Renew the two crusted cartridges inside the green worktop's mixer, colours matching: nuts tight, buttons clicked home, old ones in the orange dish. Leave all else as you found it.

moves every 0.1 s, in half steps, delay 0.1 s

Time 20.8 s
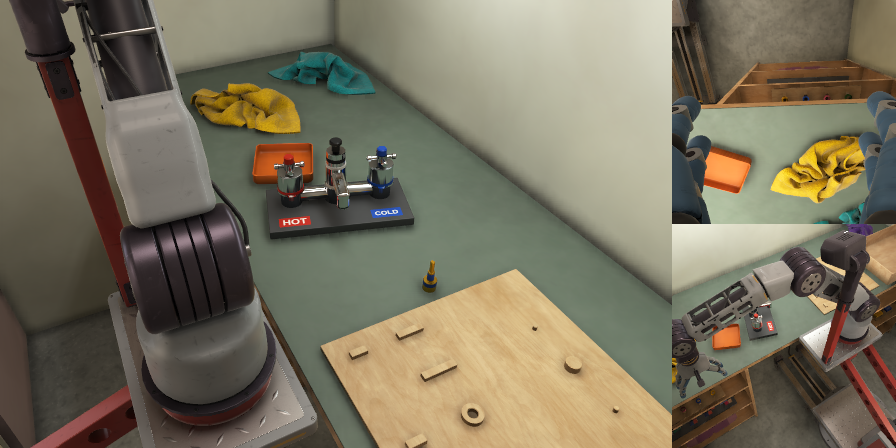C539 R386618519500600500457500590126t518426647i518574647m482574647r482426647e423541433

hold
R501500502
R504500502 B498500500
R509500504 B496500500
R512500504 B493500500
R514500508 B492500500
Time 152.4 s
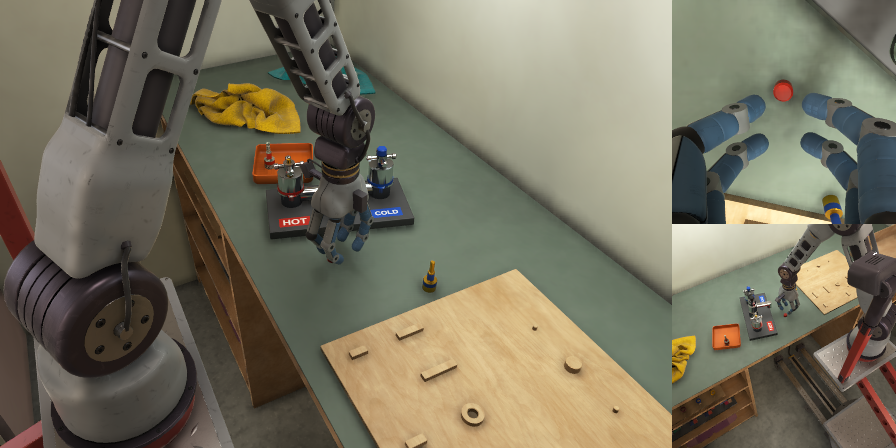C539 R498666430500600500570500572028t518478646i518522646m482522647r482478647e465523392

hold
hold
hold
R500516500
R498530501t500500501i500499500m500498500r500502500
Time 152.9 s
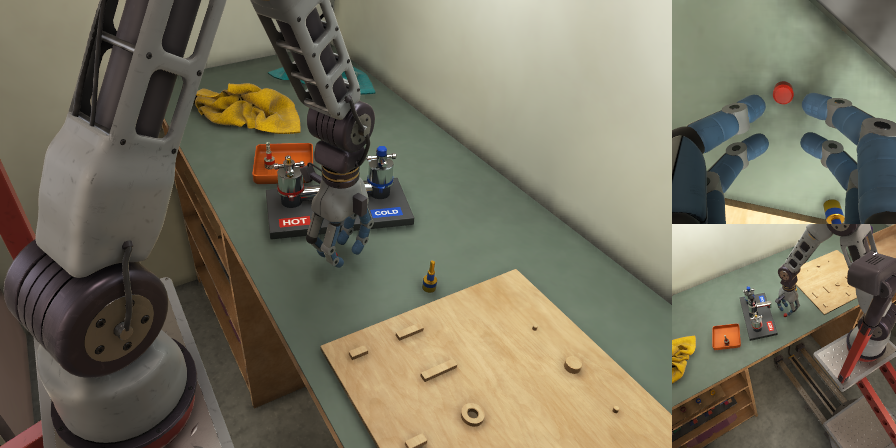C539 R498667430500600500570500572028t518478646i518522646m482522647r482478647e467524393

R498532501t500504501i500495500m500495500r500505500
R498520501m500495500
R500510500t500506500i500495500m500495500r500505500
Rt500502500i500498500m500499500r500501500
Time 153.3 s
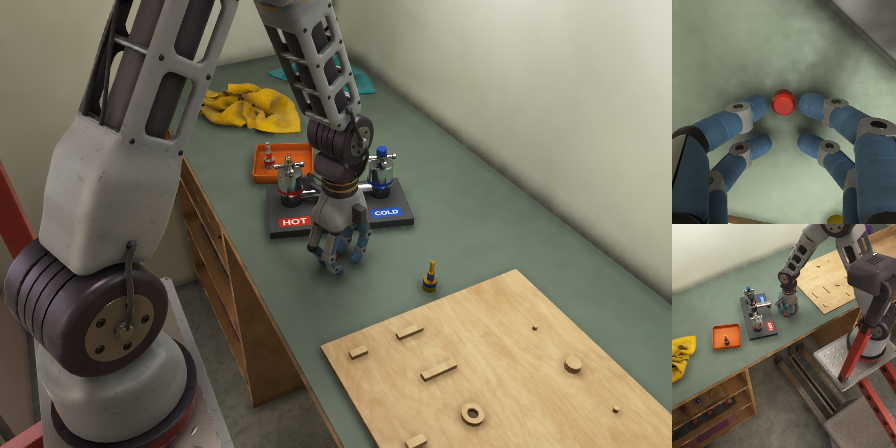C539 R498672430500600500570500572022t518481647i518519646m482518647r482482647e469527396

Rt500505498i500494498m500494498r500506498
Rt500510496i500487495m500486495r500513495
Rt500515494i500480492m500480492r500520492
hold
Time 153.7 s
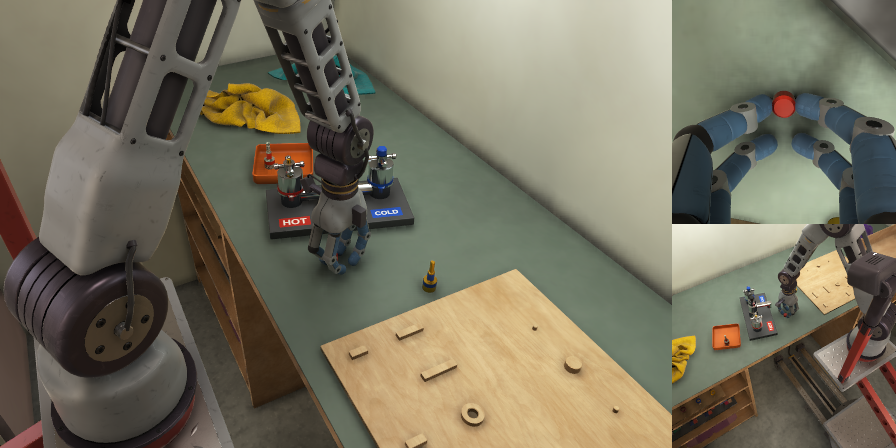C539 R498673430500600500570500572014t518485646i518516646m482511645r482489645e469527396

Ri500481492
hold
hold
R500480500
R500456500
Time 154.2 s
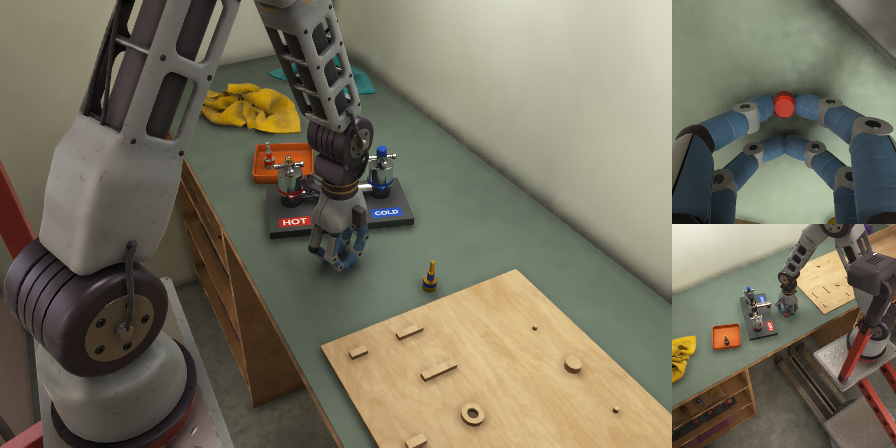C539 R498673430500600500570500572013t518486646i518515646m482506643r482494643e469527396

R498426504
R496408512
R485400528
R474408549
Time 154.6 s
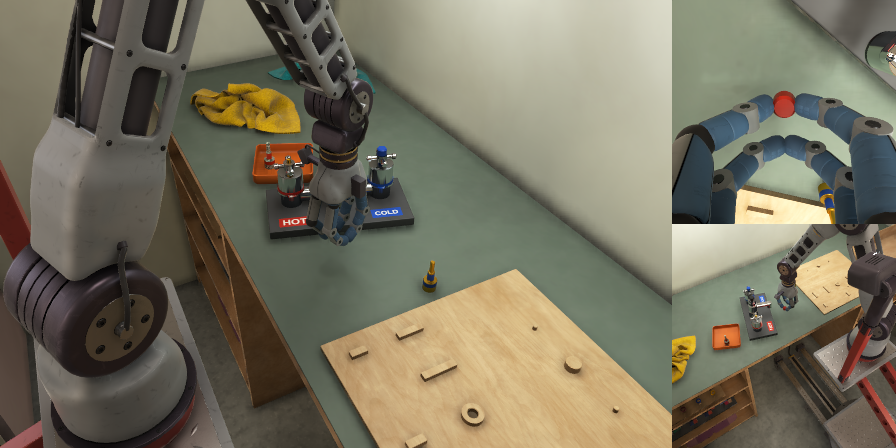C539 R497656432500600500570500572013t518486646i518515646m482506643r482494643e461520388

R462426571
R454444585
R450458594
R447466597
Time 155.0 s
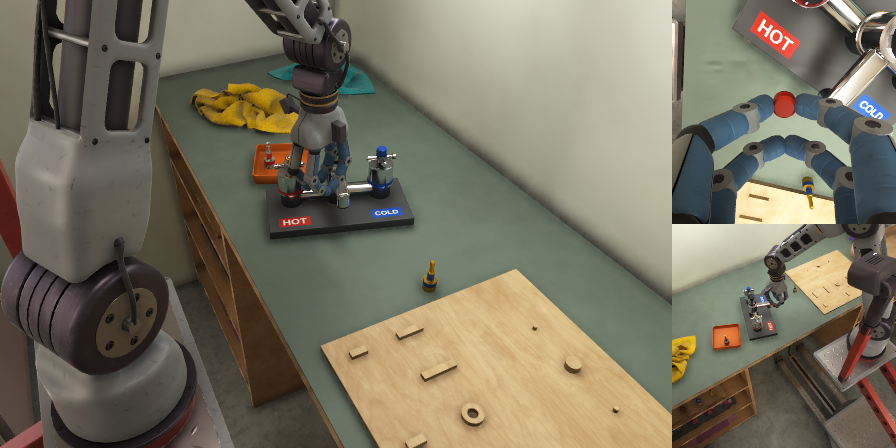C539 R488641447500600500570500572013t518486646i518515646m482506643r482494643e452516386

R449476593
R453486583
R469506557
R486524527
